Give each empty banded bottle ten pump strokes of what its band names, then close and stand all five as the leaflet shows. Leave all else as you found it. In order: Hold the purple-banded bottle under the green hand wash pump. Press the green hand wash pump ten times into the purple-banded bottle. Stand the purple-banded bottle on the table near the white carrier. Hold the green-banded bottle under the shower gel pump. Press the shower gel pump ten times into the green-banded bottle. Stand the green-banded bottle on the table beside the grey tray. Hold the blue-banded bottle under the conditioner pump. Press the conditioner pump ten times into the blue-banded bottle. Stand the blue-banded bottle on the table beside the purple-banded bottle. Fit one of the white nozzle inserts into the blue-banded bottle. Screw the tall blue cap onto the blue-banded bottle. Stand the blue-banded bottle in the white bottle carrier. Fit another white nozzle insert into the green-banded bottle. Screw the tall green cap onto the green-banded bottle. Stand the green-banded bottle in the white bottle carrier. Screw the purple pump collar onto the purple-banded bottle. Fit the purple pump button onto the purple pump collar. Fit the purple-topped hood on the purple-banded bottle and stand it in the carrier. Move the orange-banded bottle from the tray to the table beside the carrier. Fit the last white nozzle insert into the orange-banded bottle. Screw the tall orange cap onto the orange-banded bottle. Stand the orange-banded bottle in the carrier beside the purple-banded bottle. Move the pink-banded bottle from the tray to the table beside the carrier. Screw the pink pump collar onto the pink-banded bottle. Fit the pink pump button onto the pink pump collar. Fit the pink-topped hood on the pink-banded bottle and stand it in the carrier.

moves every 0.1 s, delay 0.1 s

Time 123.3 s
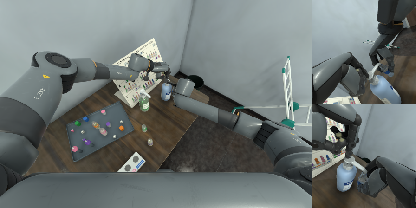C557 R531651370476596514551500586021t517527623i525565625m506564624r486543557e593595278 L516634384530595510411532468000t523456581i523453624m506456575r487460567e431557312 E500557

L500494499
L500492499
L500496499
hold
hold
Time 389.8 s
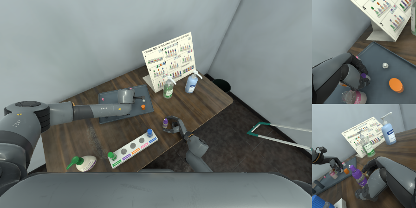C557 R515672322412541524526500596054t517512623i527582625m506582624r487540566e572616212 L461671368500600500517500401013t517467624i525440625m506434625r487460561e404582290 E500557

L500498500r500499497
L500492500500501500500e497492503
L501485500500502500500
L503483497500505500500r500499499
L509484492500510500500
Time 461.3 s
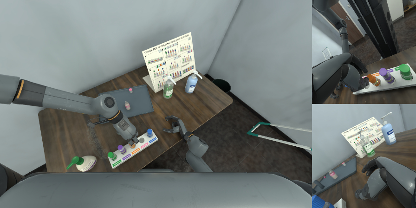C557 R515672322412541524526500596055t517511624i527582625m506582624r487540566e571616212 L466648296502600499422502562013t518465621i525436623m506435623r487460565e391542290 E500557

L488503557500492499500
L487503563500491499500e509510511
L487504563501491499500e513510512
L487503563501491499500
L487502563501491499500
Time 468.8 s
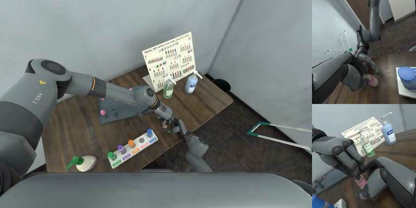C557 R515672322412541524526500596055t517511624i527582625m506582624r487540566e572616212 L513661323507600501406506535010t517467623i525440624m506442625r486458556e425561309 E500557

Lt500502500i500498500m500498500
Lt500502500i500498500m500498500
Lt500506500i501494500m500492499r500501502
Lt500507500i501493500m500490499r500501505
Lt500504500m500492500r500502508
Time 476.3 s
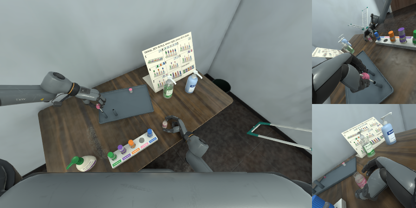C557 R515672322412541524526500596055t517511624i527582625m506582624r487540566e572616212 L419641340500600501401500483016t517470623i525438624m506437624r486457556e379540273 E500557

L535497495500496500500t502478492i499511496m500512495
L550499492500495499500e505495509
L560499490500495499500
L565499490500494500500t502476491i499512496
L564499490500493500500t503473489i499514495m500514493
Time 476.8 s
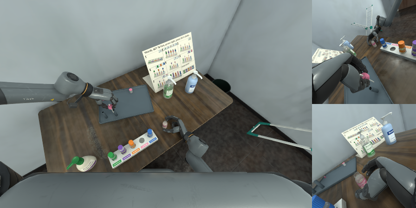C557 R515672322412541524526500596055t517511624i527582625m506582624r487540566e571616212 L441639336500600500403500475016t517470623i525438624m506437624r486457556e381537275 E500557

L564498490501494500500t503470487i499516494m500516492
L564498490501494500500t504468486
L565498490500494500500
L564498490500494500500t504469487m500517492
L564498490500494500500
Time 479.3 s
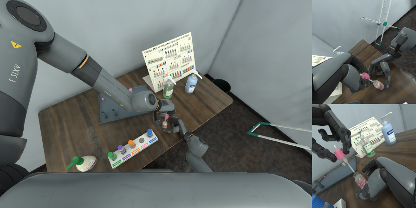C557 R515672322412541524526500596055t517511624i527582625m506582624r487540566e571616212 L514643323501600500413500451016t516470623i525438624m506437624r486457556e432530311 E500557

L500521499e502519503
L500522500
L500519500
L500515500
L500508500
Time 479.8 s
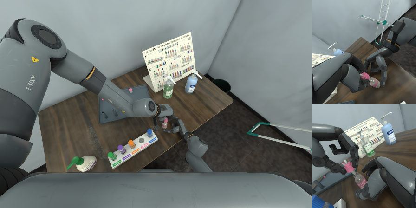C557 R515672322412541524526500596055t517511624i527582625m506582624r487540566e571616212 L514654322501600501413501451016t516470623i525438624m506437624r486457556e432541312 E500557

hold
L500500500
hold
hold
hold
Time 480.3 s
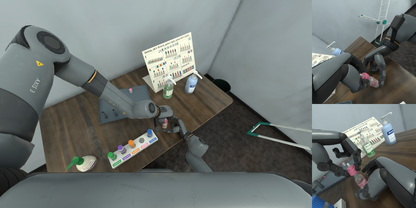C557 R515672322412541524526500596055t517511624i527582625m506582624r487540566e571616212 L514657322501600501413501451016t516470623i525438624m506437624r486457556e432543312 E500557

hold
hold
hold
R499500500t500505500i500495500m500495500 L499503500
R497500499 L499507500500500499500
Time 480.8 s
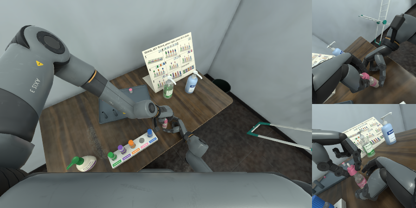C557 R515672322412541524526500596055t517511624i527582625m506582624r487540566e571616212 L514656322501600501413501451016t516470623i525438624m506437624r486457556e432543312 E500557

Ri500495500m500495500 L500509500
Rt500504500i500495500m500495500 L500508500
Rt500504500i500495500m500495500 L499507499t503476491i499511496m500513494
Rt500504500i500495500m500495500 Lt503472490i499513496m500514494
Rt500504500i500495500m500495500 L499505500t504468487i499514495m500514494
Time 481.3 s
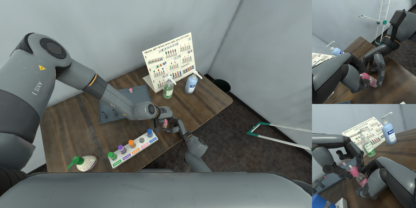C557 R515672322412541524526500596040t517518624i526574625m506574625r487540566e571616212 L514659323502600501413503451016t516471623i525439624m506438623r486457556e431547313 E500557

Rt500504500i500495500m500495500 Lt504467486m500515494
Rt500505500i500495500m500495500 Li499514495
Rt500505500i500495500m500495500
Rt500505500i500500499m500499500 L499504500
Rt500502500i500501500m500501500 L499501500
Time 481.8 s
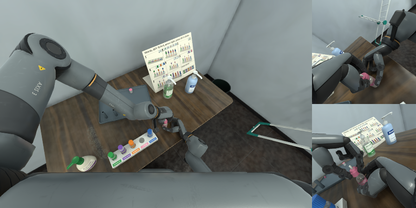C557 R515672322412541524526500596027t517524624i525568625m506567625r487540566e571616212 L514659323502600501413503451016t516471623i525439624m506439623r486457556e430547312 E500557

Rt501510498i499494499m500494498 L499498500
Rt502523492i499486497m500487495r500500497 L500495500
Rt504535486i498480494m500482493 L500493500t503473489i499514495m500515493
Rt504535485m500482492r500500497 L500495500t503478493i499511496m500512495
Rr500500497
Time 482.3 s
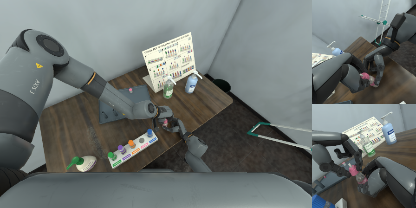C557 R515672322412541524526500596022t517527623i525566625m506566624r487540564e571616211 L513657323502600501413502451016t516470623i525438624m506438624r486457556e430545312 E500557

Ri498481493r500500497
Rt504535485m500481492r500500497
Ri498480493r500500497
hold
Rr500501498
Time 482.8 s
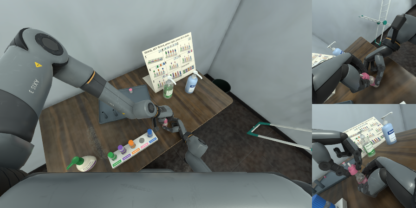C557 R515672322412541524526500596022t517527623i525566625m506566624r487541560e571616211 L513657323502600501413502451016t517471623i525438624m506438624r486457556e430544312 E500557

hold
hold
Rt504536485r500501499
hold
hold
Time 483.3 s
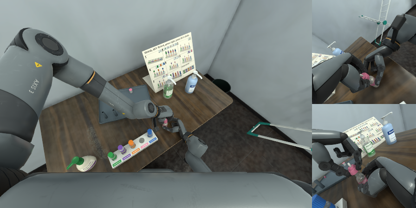C557 R515672322412541524526500596022t517527623i525566625m506566624r487542557e571616211 L513657323502600501413502451016t517471623i525438624m506438624r486457556e430544312 E500557

hold
L502501501499500502500
L503503501498500504500
L503505501
L501506501500500502500
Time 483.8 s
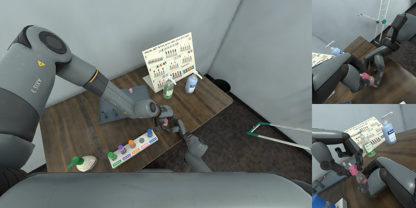C557 R515672322412541524526500596022t516527623i525566625m506566624r487542557e571616212 L514657323499600499413499451016t517471623i525438624m506438624r486457556e434543313 E500557

L500507500e505502502
L499507500t502475491m500512494e505504500
Lt503471489i499512496m500513494
Lt502477492i499510497m500511495
hold
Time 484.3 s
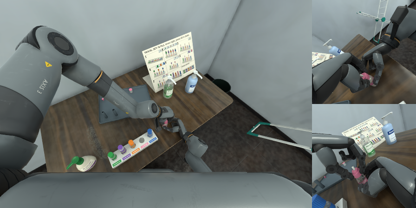C557 R515672322412541524526500596022t516527623i525566625m506566624r487542557e571616211 L514660323497600499413497451016t516471623i525439624m506438624r486457556e437544313 E500557

hold
R500500500 L500501500
L500501500500502500500
L500501500500512500500t502475491i499511496m500512494
L500501499499525500500t503472489i499513495m500514493
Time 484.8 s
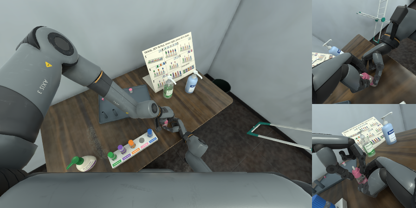C557 R515672322412541524526500596022t516527623i525566625m506566624r487542557e571616211 L514660323497600499412497452016t516471623i525438624m506438624r486457556e436544313 E500557

L499501500499537500500t503469487i499515494m500515492
L498502500500545500500t504467486i499515494m500516492
L498502501500548500500t504468486
L498501501499549500500
L499501501499550500500
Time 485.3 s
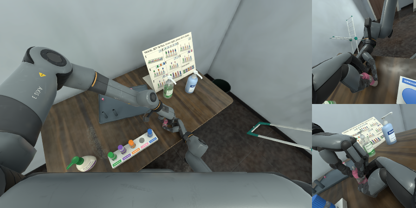C557 R515672322412541524527500596022t516527623i525565625m506566624r487542557e571616211 L514660323497600502402497520016t517470623i525439624m506438624r486457556e429556311 E500557

L500501502499548500500
L500501502499542500500
L500501501500531500500t502476491i499512496m500513494
L500501501500517501500t501492498i500504499m500505498
L500501501500506501500t500501500i500499500m500499500
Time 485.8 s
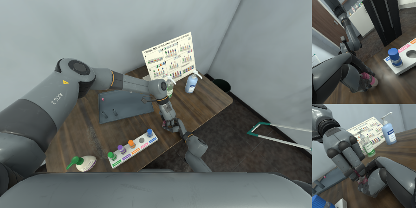C557 R515672322412541524527500596022t516527623i525565625m506566624r487542557e571616211 L514660323500600502446498584016t517470623i525438624m506438624r486457556e442563311 E500557

Lt500501500i500499500m500499500
Lt499501500i500499500m500498500
Lt500502500i500498500m500498500
L500500500t500506500i501495500m500494500r500501502
Lt500508500i501490500m500490500r500501505
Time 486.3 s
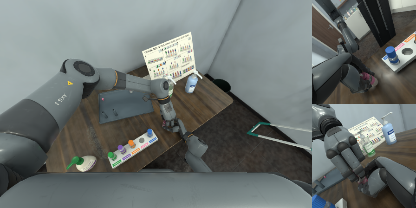C557 R515672322412541524526500596022t516527623i525565625m506566624r487542557e571616211 L514660323499600502451498587021t517473623i525435624m506435624r486457556e444563311 E500557

Li501492500m500493500r500503506
Li500496500r500502506
L500500500500498500500r500501505
L500500500501487500500r500500504
L500500499501474500500
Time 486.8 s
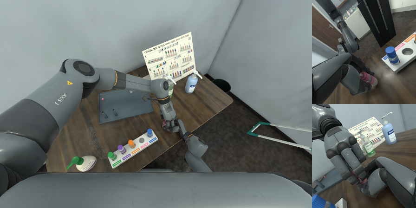C557 R515672322412541524526500596022t516527623i525565625m506566624r487542557e571616211 L514660323499600502450498586038t517480623i526426624m506426624r487460564e444563311 E500557

L500500499500462500500
L500500499500453499500
L500500499500449499500
L501500499500449500500
L503499499501449500500
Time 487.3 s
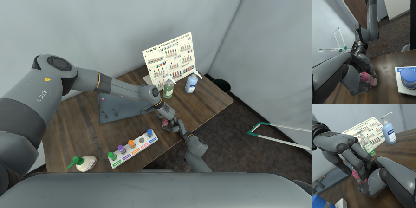C557 R515672322412541524526500596022t516527623i525565625m506566624r487542557e571616211 L514661323497600501404497529038t517481623i526426624m506426624r487460567e429558310 E500557

L503499499501449499500
Re500500501 L502499501501448499500m500500501e535468507
L501500502501448500500e531483503
L499501501501448501500e518506502
L498501500501449501500
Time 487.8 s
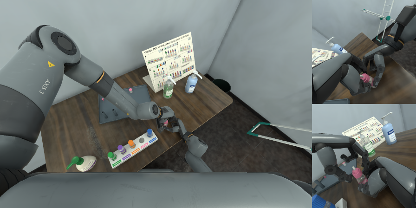C557 R514672322412541524526500596022t516527623i525565625m506566624r487542557e571616212 L515660323499600498423498436038t517481623i526426624m506426625r487460567e439543313 E500557

L499501500500449501500
L501501500500450501500t500498501i500502501m500503500e521524498
L502501499500458501500t500497500i500501500m500502499
L502500499501469501500t501487498i500506499m500507498r500500498e516518497
L501501500501483501500t500496500i500505500m500505500r500500501
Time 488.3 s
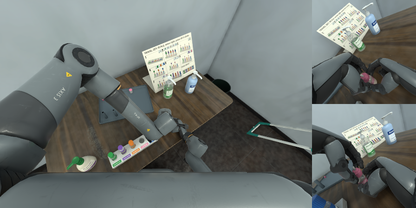C557 R514673322412541524526500596022t516527623i525565625m506566624r487542557e571616212 L514661323501600497505497400035t517479624i526428625m506428625r487460567e447555313 E500557

L501501500500495501500t500498501r500500501
Lt500505501i500503500m500503501
L501500500500500500500t500503500i500505500m500505500
Li500505500m500505500
Li500505500m500501500
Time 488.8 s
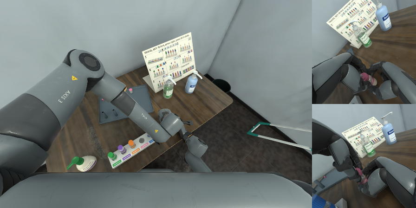C557 R515672322412541524526500596022t516527623i525565625m506566624r487542557e571616212 L515661323500600498521498402025t517476624i525435625m506435625r487460567e449557312 E500557

Li500505500m500499500
Li500503500
Lt501487498i500506498m500507498r500500498
Lt502474492i499512495m500514494r500500497
Lt504466487i499517493m500518492r500500497
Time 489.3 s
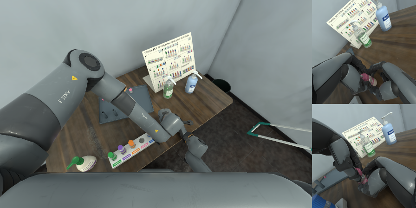C557 R515672322412541524526500596022t516527623i525565625m506566624r487542557e571616211 L515661323500600498521498402020t517474623i525439625m506437625r487460567e449557312 E500557

L500500499500502500500t502475491i499513495m500514494r500500497
L500499499500513500500t502480494i499511496m500512495r500500497
L500499499499526500500t502478492i499512495m500514494r500500497e491484503
L499500500499538500500t502474490i499513494m500515493r500500497
L499500499499547499500t503471488i499515494m500516492r500500497
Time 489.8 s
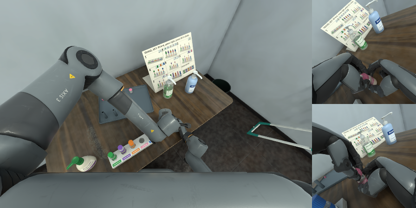C557 R515672322412541524526500596022t516527623i525565625m506566624r487542557e571616211 L515661323499600498501498400016t518471623i525440624m506438624r487460561e447554313 E500557

L499499499499551499500t503470488i499515494m500517492e468488499
Re499500500 L498499500500552499500r500499498
L498500500500553499500
L498500500499552500500
L499499501499552500500r500499499
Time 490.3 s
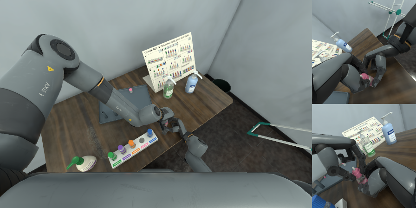C557 R515672322412541524527500596022t516527623i525565625m506566624r487542557e571616212 L515661323498600499419498441015t518471623i525441624m506438624r487459558e435547313 E500557

L497500501499553500500
L496500502499552500500e494523496
L497500502499552499500e506523498
L498500503500551500500
L500500503500550500500
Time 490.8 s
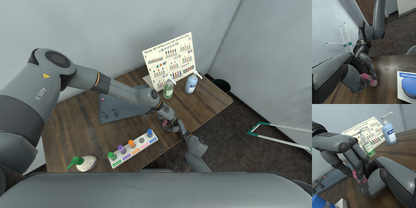C557 R515672322412541524527500596022t516527623i525565625m506566624r487542557e571616211 L514661323498600501406497535015t518471623i525441624m506438624r487458557e431556311 E500557

L500499503499543500500
L500499503499533500500
L500499502500518500500
hold
hold
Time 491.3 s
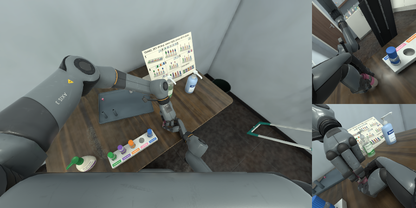C557 R515672322412541524527500596022t517527623i525566625m506566624r487542557e571616211 L514661323499600502450498587015t518471623i525441624m506438625r487458557e444561311 E500557

hold
Lt501476491i499512495m500514493r500499500
Lt500491498i500505499m500506498
Lt500501500i500499500m500499500r500501500
Lt500501500i500499500m500499500r500501500
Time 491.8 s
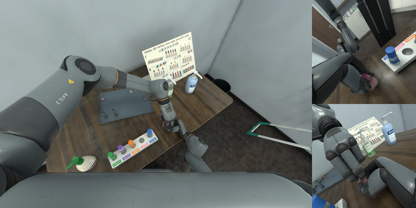C557 R515672322412541524527500596022t517527623i525566625m506566624r487542557e571616211 L514661323499600502451498587016t518471623i525440624m506437625r486457557e445561312 E500557

Lt500501500i500499500m500499500
Lt500502500i500499500m500499500
Lt500505500i500495500m500495500r500500501
L500500501t499509500i501489499m500490499r500501505
Lt499506500i501488499r500501505
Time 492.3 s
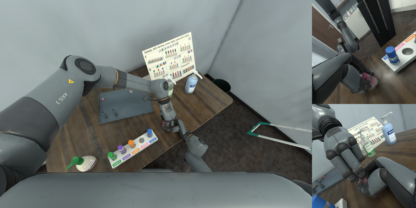C557 R515672322412541524526500596022t516527623i525565625m506566624r487542557e571616211 L514661323499600502450498587024t518474623i525435625m506433625r487458557e445561312 E500557

Li501493500m500496500r500501506
L500500499500499500500t500500501i500499501r500500505
L500500499500489500500m500501500r500500504
L500500500500476500500
L500501499500463500500
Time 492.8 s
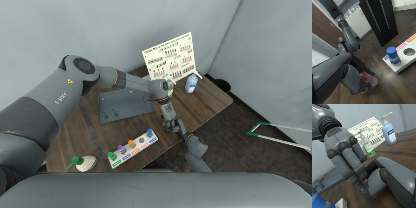C557 R515672322412541524526500596022t516527623i525565625m506566624r487542557e571616211 L514661323499600502444498583038t517480624i526426625m506426625r487460566e443560312 E500557

L500500499500453500500
L500500499500449500500
L500500499501449500500
L502499499501448500500
L503499499500449499500
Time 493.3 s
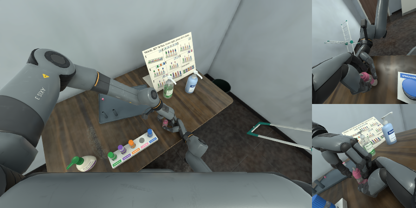C557 R515672322412541524526500596022t516527623i525565625m506566624r487542557e571616211 L514661323497600501401497512037t517480624i526426625m506426625r487460566e429554311 E500557

L502499501501449499500
L500500502501448500500e523488504
L500501501501448501500e517506502
L499502500501449501500
L500501499500450501500e519521500
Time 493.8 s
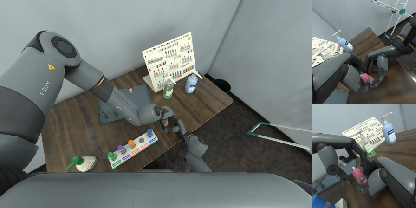C557 R515672322412541524526500596022t516527623i525565625m506566624r487542557e571616211 L515660323499600498436498423037t517480624i526427625m506427624r487460566e437547313 E500557

L501500500500450501500t500497500i500502500m500502500
L501501500501457501500t500492498i500503499m500503499
L501501500501467501500t500498500i500501500m500501500e516518497
L501500500500481501500t500496500i500504500m500504500
L502500499500493501500
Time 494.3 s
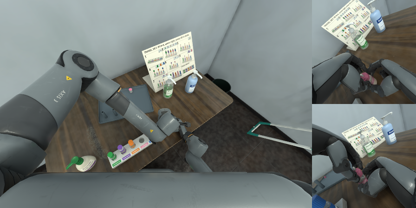C557 R515672322412541524526500596022t516527623i525565625m506566624r487542557e571616211 L514660323501600497515497401029t517475623i526430624m506429624r487460566e445558312 E500557

Lt500496500i500504500m500504500
Lt500496500i500504500m500504500
Lt500496500i500504500m500504500
L500500501t500496500i500504500m500505500
Lt500496499i500502500m500502500
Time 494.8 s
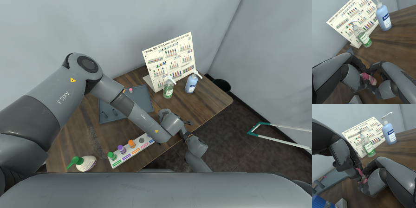C557 R515672322412541524526500596022t516527623i525565625m506566624r487542557e571616211 L515660323500600497521498402020t517471624i525435625m506434625r487460566e447559312 E500557

Lt501482495i499507498m500507497r500500498
Lt503470488i499513495m500513494r500500497
L500500500500502500500t504466484i499516493m500516492
L500500500500512500500t504466484i499518493m500517492r500500497
L500499500500524500500t504467485m500518492r500500497
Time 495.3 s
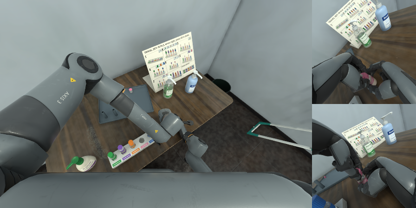C557 R515672322412541524526500596022t516527623i525566625m506566624r487542557e571616211 L515661323500600497520498402015t517468623i525437624m506435624r487459564e447559312 E500557

L500499500500537500500e485479503
L499500500500546499500i499517494r500500497e483474503
L499500500499551499500
L499499500499552500500
L499500500500552500500r500499498e478490497
